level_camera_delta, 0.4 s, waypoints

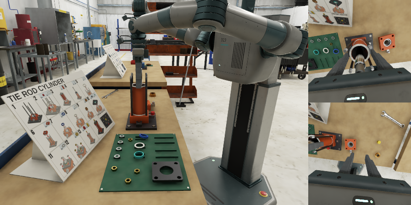R -77 120 1201, 0 100 0, -4 0 100, 43. L -70 231 944, 0 100 0, -3 0 100, 86. Base. Camera 430, 0 33 94, 100 -1 0

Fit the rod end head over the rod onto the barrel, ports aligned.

R507623460500493501574 L500405496500500500500 B500500500
